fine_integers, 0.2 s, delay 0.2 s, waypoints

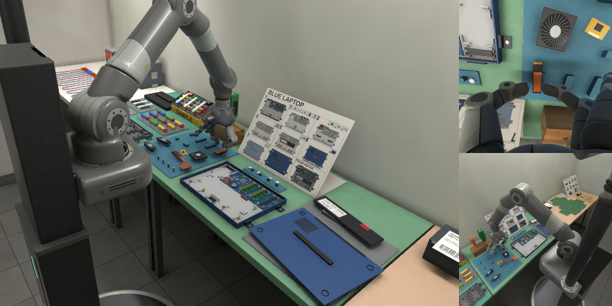R 607 202 48, 0 0 -100, -9 100 0, 23, tips 0 -24 158, 30 125 157, 0 22 161, -30 124 157. Base. Camera -224 -868 737, 56 68 -47, 79 -61 5
60664,20210,4763,-1436,31341,-41,2306,0,-2402,15788,3034,12494,15670,0,2235,16059,-3034,12407,15696,0,0,0

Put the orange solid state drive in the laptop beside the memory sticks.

60709,20386,4676,-1834,31323,-37,2300,0,-2316,15821,3034,12487,15678,0,2245,16050,-3034,12351,15713,1,0,-1
